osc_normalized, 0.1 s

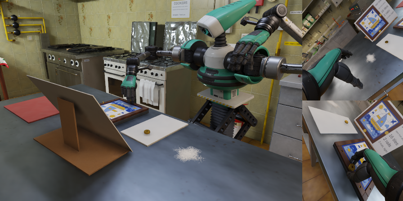R 516 -194 49, 1 1 -100, 70 72 2, 34, tips 15 23 124, 24 71 125, 6 71 125, -10 40 65, -21 39 59. L 379 366 307, 16 0 -99, -99 0 -16, 96, tips 15 12 123, 21 -106 124, 4 -106 125, -13 -107 122, -28 -104 102. Base. Camera 1090 847 468, -53 -78 -34, -83 56 -1

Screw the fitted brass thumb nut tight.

[0.002, -0.008, -0.002, 0.001, -0.011, 0.287, 0.29, 0.000, 0.000, 0.000, 0.000, 0.000, 0.000, 0.000, 0.000, 0.000, 0.000, 0.000, 0.000, 0.000, 0.000, 0.000, 0.000, 0.000, 0.000, 0.000, 0.000, 0.000, -1.00, 0.000, 0.000, 0.000, 0.000, 0.000, 0.000, 0.000, 0.000, 0.000, 0.000, 0.000, 0.000, 0.000, 0.000, 0.000, 0.000, 0.000, 0.000]
